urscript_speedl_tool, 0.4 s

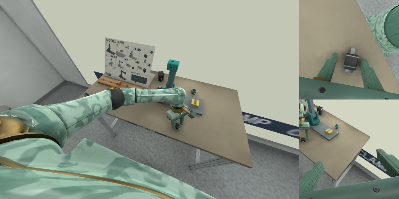R 524 227 -25, -10 50 86, 87 -38 32, 110. L 166 559 245, 17 94 -31, -88 0 -47, 47. Base. Head 21 52. Camera 580, 0 79 61, 100 0 0

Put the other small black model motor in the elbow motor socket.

speedl(in_tool([0.000, 0.000, 0.000, 0.00, 0.00, 0.00]), a=5) # right
rq_move(0) # right
speedl(in_tool([0.000, 0.000, 0.006, 0.00, 0.00, 0.00]), a=5) # left
rq_move(154) # left
set_base([0.000, 0.000, 0.000])
set_head([0.00, 0.00])
